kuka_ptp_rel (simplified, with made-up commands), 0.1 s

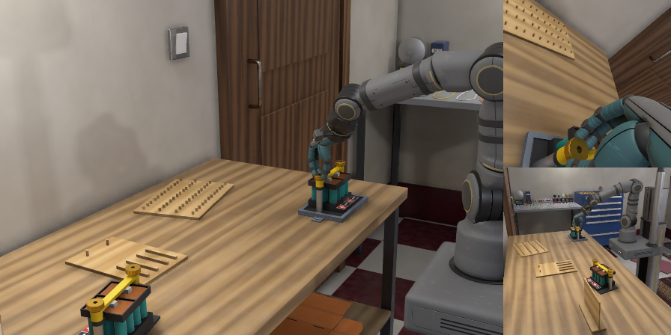R joints 62 -15 58 121 -13 36 43, 452 -33 104, 0 0 -100, 82 -58 0, 19, tips 12 24 104, 20 56 105, 6 55 105. Torso joints 424. Base. Camera -134 1259 573, 49 -82 -30, -86 -51 -3

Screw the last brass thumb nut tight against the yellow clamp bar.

PTP_REL {A1 8.85, A2 -3.04, A3 8.70, A4 -2.97, A5 1.19, A6 5.28, A7 7.81}
GRIP(4.5)
